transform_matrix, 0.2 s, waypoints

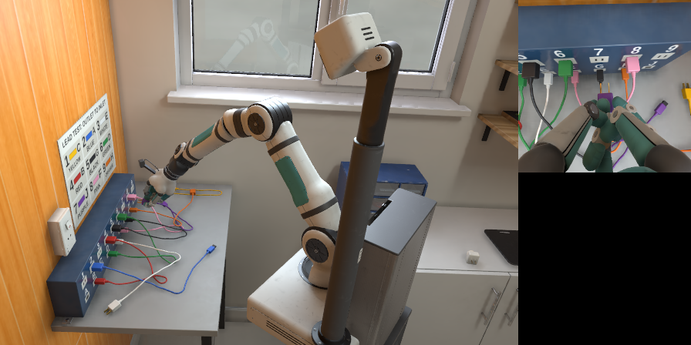R 761 40 122, 53 32 -79, -20 -85 -48, 19, tips 0 24 107, -23 9 81, 15 10 146, 4 -9 128, -16 -5 145. Base. Camera -285 824 944, 51 -71 -48, -80 -60 5
matrix: 0.823 -0.201 0.531 0.761 -0.413 -0.854 0.316 0.040 0.390 -0.479 -0.786 0.122; gripper: 0.019; thumb: 0.000 0.024 0.107; index: -0.023 0.009 0.081; middle: 0.015 0.010 0.146; ring: 0.004 -0.009 0.128; little: -0.016 -0.005 0.145
base: 0.000 0.000 0.000

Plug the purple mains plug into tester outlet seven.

matrix: 0.834 -0.180 0.522 0.775 -0.391 -0.860 0.329 0.056 0.389 -0.478 -0.787 0.108; gripper: 0.004; thumb: 0.000 0.028 0.100; index: -0.020 0.007 0.094; middle: -0.002 -0.002 0.134; ring: 0.008 -0.012 0.122; little: 0.003 0.003 0.132
